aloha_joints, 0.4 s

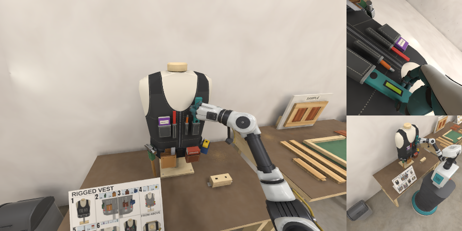R joints 36 39 99 -98 49 63, 593 -239 582, 100 -2 -1, 2 100 1, 26, tips 16 26 124, 24 67 125, 7 67 125, -10 43 56, -22 42 51. Torso joints 408. Base. Head -10 27. Camera 86 -21 820, 87 -15 -46, -18 -98 0
[0.621, 0.680, 1.722, -1.702, 0.858, 1.096, 0.27, 0.016, 0.026, 0.124, 0.024, 0.067, 0.125, 0.007, 0.067, 0.125, -0.010, 0.043, 0.056, -0.022, 0.042, 0.051, 0.408, 0.000, 0.000, 0.000, -0.176, 0.472]

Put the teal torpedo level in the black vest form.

[0.604, 0.680, 1.719, -1.702, 0.859, 1.087, 0.12, 0.018, 0.051, 0.116, 0.022, 0.054, 0.121, 0.006, 0.056, 0.120, -0.010, 0.044, 0.056, -0.022, 0.042, 0.051, 0.408, 0.000, 0.000, 0.000, -0.177, 0.472]
